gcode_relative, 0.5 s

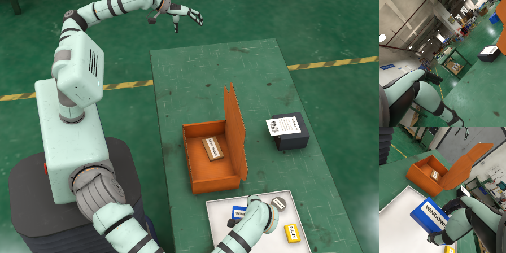R 478 -306 924, 0 -1 -100, 42 91 -1, 49, tips 13 8 105, 18 69 105, 4 70 105. L 517 417 1092, 33 -9 -94, -91 24 -34, 81, tips 13 10 103, 18 -89 104, 3 -90 105. Base. Camera 111 -832 2140, 19 59 -78, 95 -32 0

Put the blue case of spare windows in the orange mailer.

T1 G91 G1 X-37.9 Y72.9 Z19.5 A0.0 B0.0 C-19.7 S34.4
T1 M100 (thumb) -0.9 -0.8 1.0
T1 M100 (index) 0.6 1.4 1.0
